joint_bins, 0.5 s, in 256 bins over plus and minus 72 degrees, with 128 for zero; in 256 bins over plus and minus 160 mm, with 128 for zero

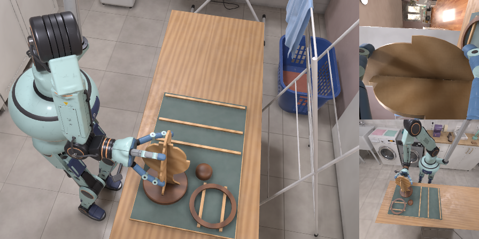R joints 44 34 136 -55 -90 -146, 465 -181 1076, 98 20 0, -10 45 -89, 142, tips 0 -84 144, 71 42 145, -75 44 144. Torso joints 301. Base. Camera 658 -655 1977, -18 56 -81, 93 37 5

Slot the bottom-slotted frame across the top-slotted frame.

128 129 129 129 127 127 249 128 128 128 128 128 128 129 129 128 128 128 128 128
